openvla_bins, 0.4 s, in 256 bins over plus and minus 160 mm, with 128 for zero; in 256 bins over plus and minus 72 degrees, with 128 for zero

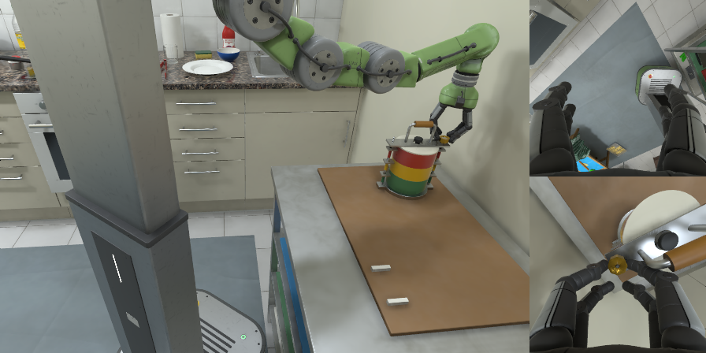R 519 -121 1000, -3 83 55, -92 -24 32, 22, tips 18 -19 148, 18 19 148, -18 14 147, -18 -13 147. L -462 -338 1261, -3 83 56, 83 33 -44, 126, tips 18 74 147, 18 -74 147, -18 -74 147, -18 74 147. Base. Camera 629, 3 -83 -56

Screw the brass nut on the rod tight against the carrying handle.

132 132 127 127 160 150 8 129 147 118 128 102 114 128 104 114 128 152 115 128 128 128 128 128 128 255 128 128 128 128 128 128 128 128 128 128 128 128 128 128 128
